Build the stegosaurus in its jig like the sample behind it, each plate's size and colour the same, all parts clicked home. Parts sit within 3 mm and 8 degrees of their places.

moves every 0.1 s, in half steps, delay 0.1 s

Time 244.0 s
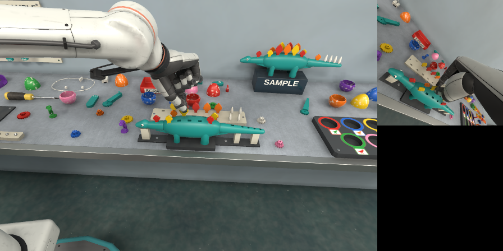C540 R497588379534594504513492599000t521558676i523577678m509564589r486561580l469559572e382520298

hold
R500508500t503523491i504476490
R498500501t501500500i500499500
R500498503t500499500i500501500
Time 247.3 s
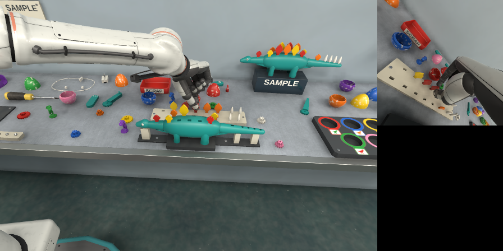C540 R507607411534594503512493599000t522551676i523581678m509562605r486557594l470555584e404526315

Rt499503500i500496500
Ri500496500
Rt500503500i501495500
Rt502515495i503484494m500500498r500500498l501501499
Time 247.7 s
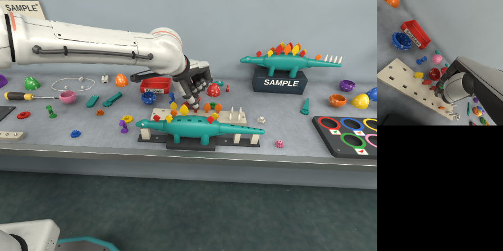C540 R507607411534594503512493599000t521553676i523577679m509562605r486557594l470555584e404526315

Rt504532486i506468484m500500495r500500496l501501496
Rt506545476i509457473r500500496
Rt506543477i509457474m500500495r500500496l501501496
Rt506543478i509455474m500500496r500500496l501501496
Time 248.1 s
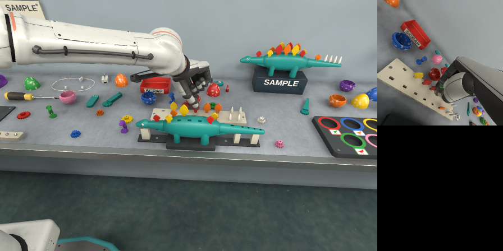C540 R507607411534594503512493599000t521557675i524576678m509562600r486557590l470556581e404526315

Rm500500496r500501496
Rm500500496r500501496l500501497
Rm500500496r500501496l500501497
Rm500500496r500501496l500501497
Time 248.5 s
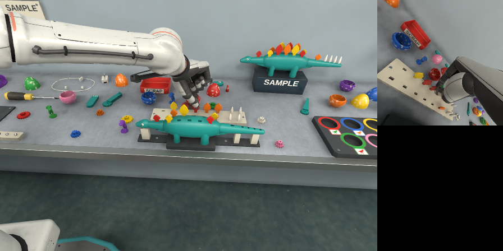C540 R507607411534594503512492599000t521557675i523576678m509562595r486558585l470558576e404526315

R499496498m500500496r500501496l500501497
R499484498
R499468498m500501497r499502498
R498442497
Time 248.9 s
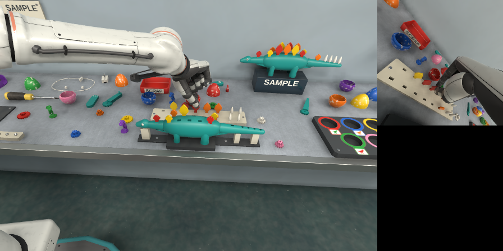C540 R507605411534594503512492599000t521557675i523576678m509562591r486559581l469559573e403526315

R495426491
R495422468
R494432444
R492442425500502500500
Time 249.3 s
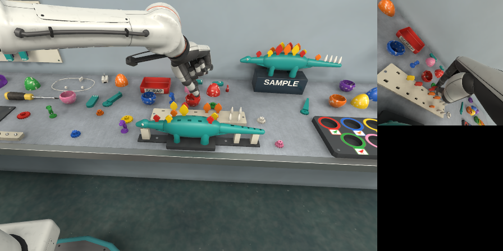C540 R506591406534594503512492599000t521557675i523576678m509563589r486560580l469559573e399524310

R490454416
R491468411
R491482408498502501500
R492500425
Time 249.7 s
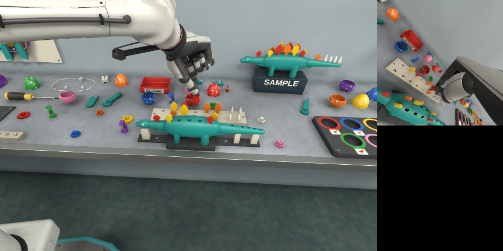C540 R505582388535594504513491599000t521557675i523576678m509563589r486560580l469559573e390521302

R493514449
R496516475
hold
hold
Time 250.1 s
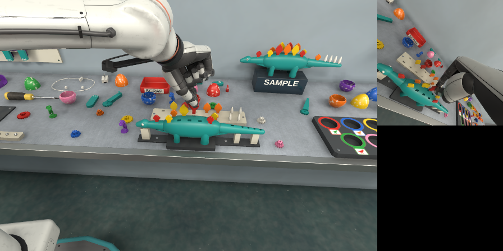C540 R504584379535594503514491599000t521557675i523576678m509563589r486560580l469559573e388521300

hold
R498500501
R500500503500500503500
R502502503
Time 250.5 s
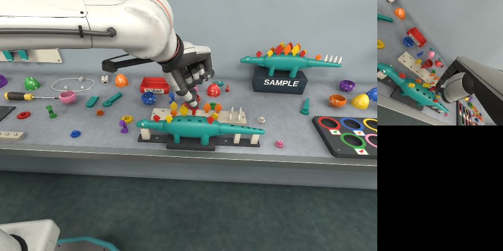C540 R504584379534594503514492599000t521557675i523576678m509563589r486560580l469559573e388521301

R501504502
R498506501
R497508500
R499508498t508542479m500501500r500501499
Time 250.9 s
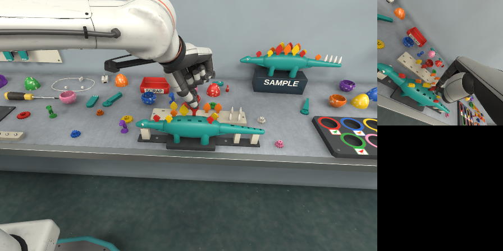C540 R504585379533594502514493599000t521557675i523576678m509563589r486560580l469559573e389521301

R499508498
R499510498
R497510500
R498508501
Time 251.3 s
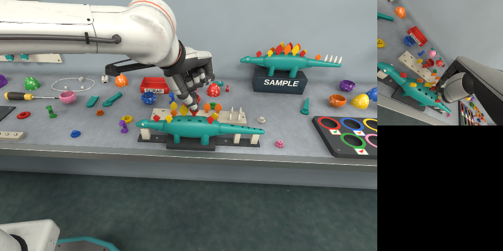C540 R504587379533594502514493599000t521557675i523576678m509564589r486561580l469559573e389521301

R498510501
R499514498
R499518498
R500518500
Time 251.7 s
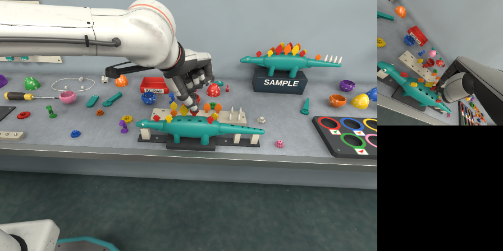C540 R504588379534594503514492599000t521557675i523576678m509564589r486561580l469559573e389521301

hold
hold
R500508500t504522491i505476489
R500500500t500501500i500499500
R500498500t500499500i500501500
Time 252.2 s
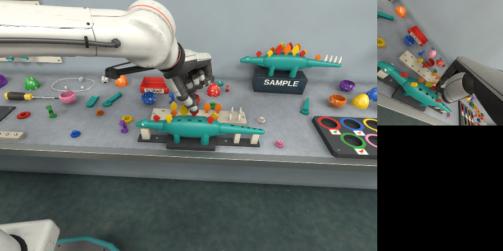C540 R504588379533594503514492599000t521556675i523577678m509564589r486561580l469559573e389521301

R500498500498502501500t500499500i500501500
R500498500t500499499i500502499
R498496501500500500500t500499499i500502499
R497490500t500497500i499504500
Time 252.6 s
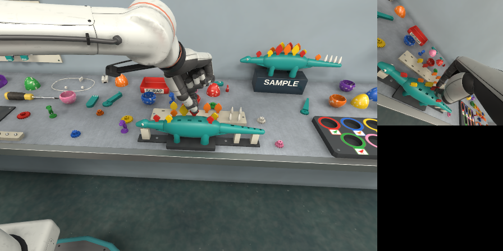C540 R504588379533594502515493599000t521553675i523579677m509564589r486561580l469559573e389521301

R500482500t500498500
R504468505m500500501r500500501l500500501
R512462516i500502500m500501505r500497504l500498505
R532476538500498500500t501499501m500498509r500497509l500498504
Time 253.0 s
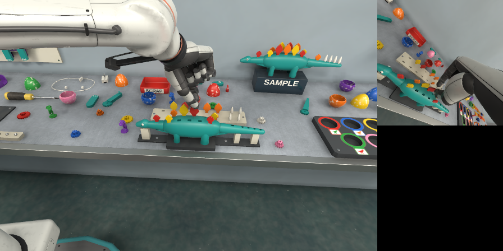C540 R506581380533594502515493599000t521551675i523582678m509564591r486560581l469558574e391521302

R551500559500496497500i500501500m500495508r500499506l501498508
R559520568t500499501m499498508r500499504
R556528571m499500507r500500503l501499506
R547540570503498498500r500500503l500500503
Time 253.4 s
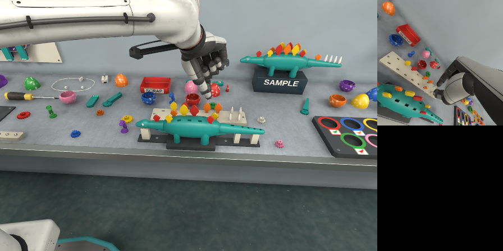C540 R517584394533594502513493599001t521550676i523583678m509561602r486557589l469556582e405526310

R541550565m500501503r500500503l501500502
R535560561r500500503
R531562552m500500501
R519558534r500500502
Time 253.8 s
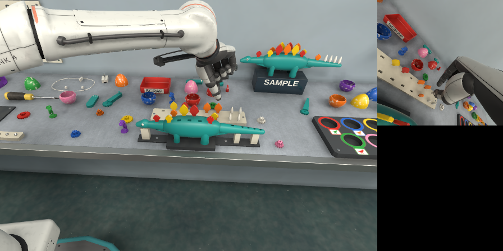C540 R525597407533594503512493599001t521550676i523583678m509562605r486558593l470556584e416533319

R508548514
R500526503
hold
hold
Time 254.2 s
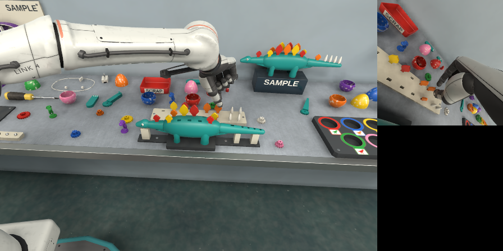C540 R527604409534594503512492599001t521550676i523583678m509562606r486557594l470556584e418534320

hold
R499516498
R499528498t500502500i500499500
R499522498t500504500i500497500
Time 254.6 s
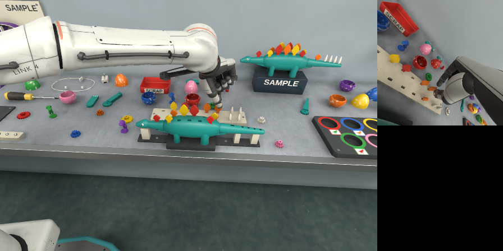C540 R527607409534594503512492599001t521550676i523583678m509562606r486557594l470556584e418534320

Rt500504500i500496500
Rt500504500i500496500
Rt500504500i500496500
Rt500504500i500496500
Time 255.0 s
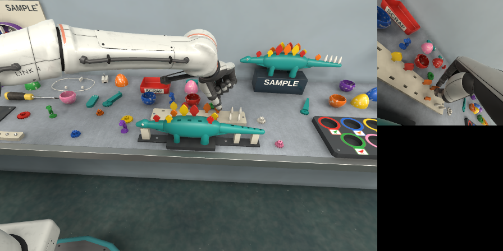C540 R527608409534594504512492599000t521555677i523579678m509562606r486557594l470556584e418534320

Rt501507497i501492497m500500499r500500499
Rt503525490i505475489m500500496r500500496l500500497
Rt505541480i508461479m500499495l500500496
Rt506544477i508457475m500500495r500500496l501500496
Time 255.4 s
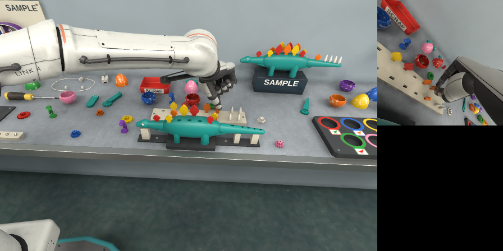C540 R527608409534594504512492599000t522558676i525577678m509562602r486557590l470556582e418534320

Rt506544477i507456475m500500495r500500496l501501496
Rm500500496r500500496
Rm500500496r500501496l500501497
Rm500500496r500501496l500501497
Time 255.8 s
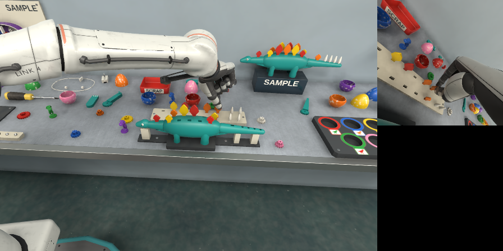C540 R527608409534594504512492599000t521558675i524577678m509562596r486557586l470557577e418534320

Rm500500496r499501496l500501497
Rm500500496r499501496l500501497
R499496498m500501496l500501497
R499484498r500502498l500501498
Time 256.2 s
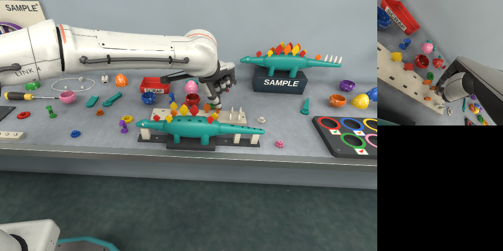C540 R527608409534594504512492599000t521558675i524577678m509562591r486559581l469559573e418534320

R499466498m500502498
R498438497
R493422491r499502499
R480420468
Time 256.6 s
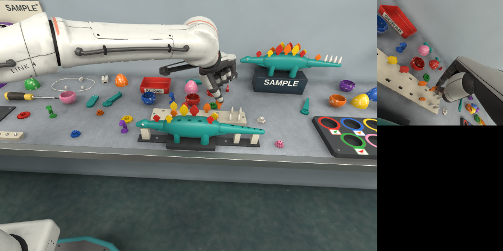C540 R526596409534594504512492599000t518559675i524577678m509564589r486560580l469559572e416533319

R467434442
R459448425500502500500t511542478
R456458418
R457470412498502501500
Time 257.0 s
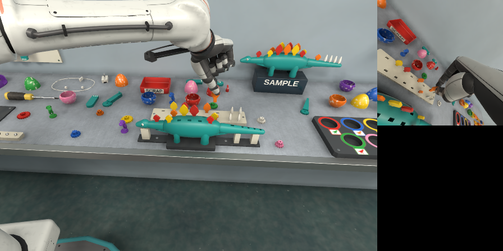C540 R519584394535594504513491599000t519559675i524577678m509564589r485561579l469559572e405526310

R458482414
R467502432
R476516450
R487516474
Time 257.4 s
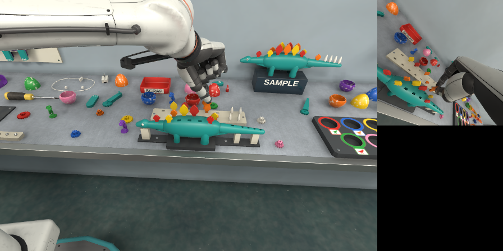C540 R512583379535594504513491599000t519559675i524577678m509564589r485561579l469559572e394522303

R495506491
Rt512543478i509457475
hold
hold
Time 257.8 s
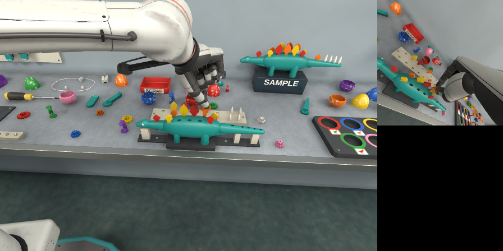C540 R511584378534594503513492599000t519559675i523577678m509564589r485561579l469559572e394522302

R498500501501502502500
R497500502505504503500
hold
hold
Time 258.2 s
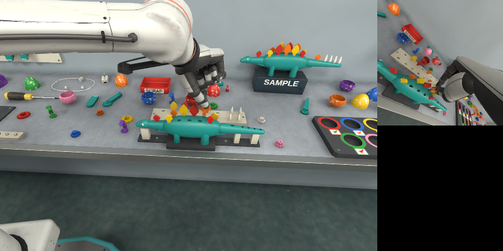C540 R511584378533594505515490598000t519559675i523577678m509564589r485561579l469559572e394522302

R500502500
R498506501t513543478
R497508500
R497508500
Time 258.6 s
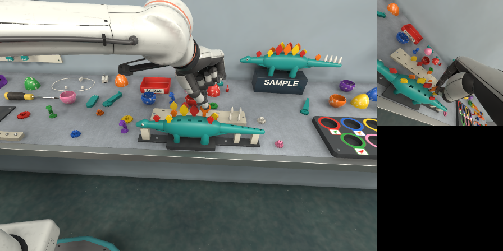C540 R511586378533594505515490598000t519559675i523577678m509564589r485561579l469559572e394522302

R499508498
R499512498
R499516498
R497520500t514543478
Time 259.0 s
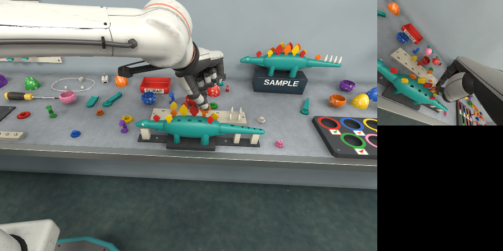C540 R511586378533594505515489598000t518559675i523577678m509564589r485561579l469559572e394522302

R499524498
R499526498t509543478
R499530498
R500500500500500500500
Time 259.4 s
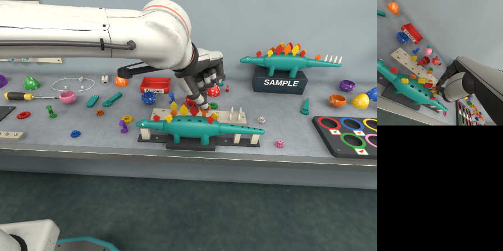C540 R511586379534594506515489598000t517560675i523577678m509564589r485561579l469559572e394522302

R502498499498500501500
hold
hold
hold
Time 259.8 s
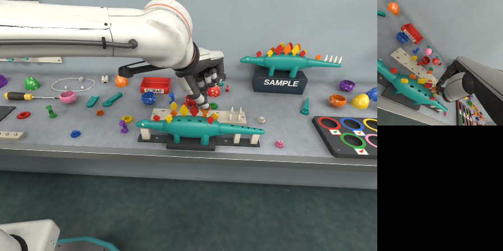C540 R511586379533594505515489598000t517559675i523577678m509564589r485561579l469559572e394522302

hold
R499500498
R499496498501502502500
R499492498
R499492498503504500500
R499496498504506499500
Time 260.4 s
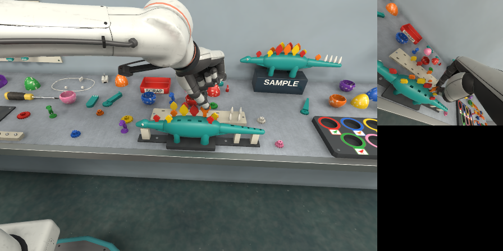C540 R511585378533594506517488598000t517559675i523577678m509564589r485561579l469559572e394522302

R499498498507506499500
R499498498507504499500
R499498498504504499500
R497500500504504499500
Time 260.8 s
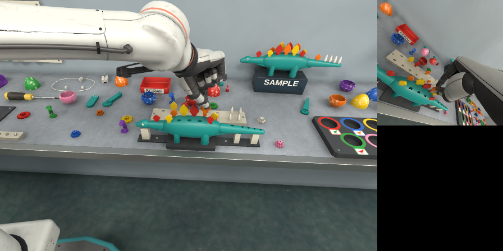C540 R512585378533594508521484597000t517559675i523577678m509564589r485561579l469559572e392521301

R498498501
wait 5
R497500500
hold
R497498500
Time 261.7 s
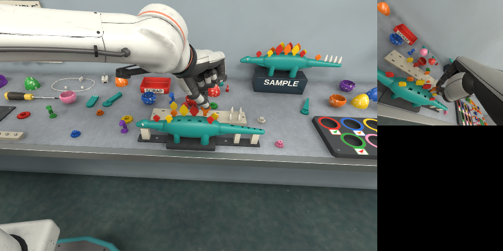C540 R511585378533594509522483596000t517559675i523577678m509564589r485561579l469559572e391521301

hold
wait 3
R500500500
R500504500
R497506500
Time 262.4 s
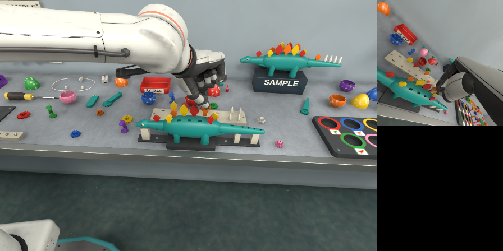C540 R512585378534594509522483596000t517559675i523577678m509564589r485561579l469559572e392521301

R497506500
R497504500
R500506500
R500506500
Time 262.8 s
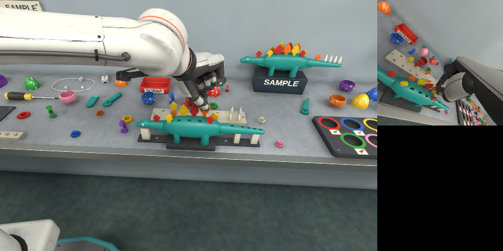C540 R511587378533594509522483596000t517559675i523577678m509564589r485561579l469559572e391521301

R499508498
R499510498
R500498500
hold
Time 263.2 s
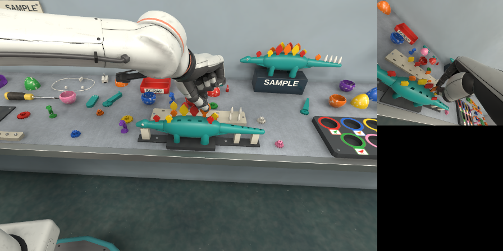C540 R511587378534594509522483596000t517559675i523577678m509564589r485561579l469559572e391521301

Rt509542477
hold
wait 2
R500492500501502502500
R499488498501504502500
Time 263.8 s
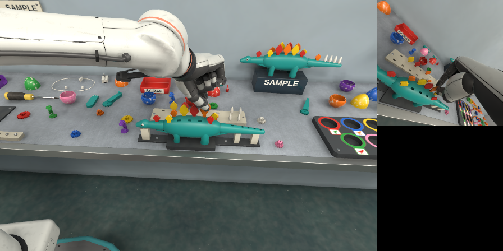C540 R511587378533594509522483596000t517559675i523577678m509564589r485561579l469559572e392521301

R499490498502506503500
R499494498502506503500
R500498497502506503500
R499498498502506503500
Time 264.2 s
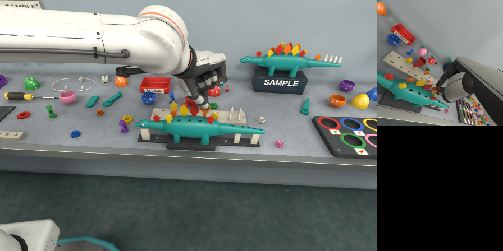C540 R512585378531594510526482595000t517559675i523577678m509564589r485561579l469559572e391521301

hold
hold
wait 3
R500500500
R500504500
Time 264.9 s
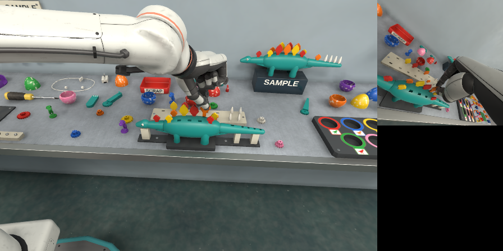C540 R512585378530595510529481594000t517559675i523577678m509564589r485561579l469559572e391521301

R497506500
R497506500
R497504500
R499506498
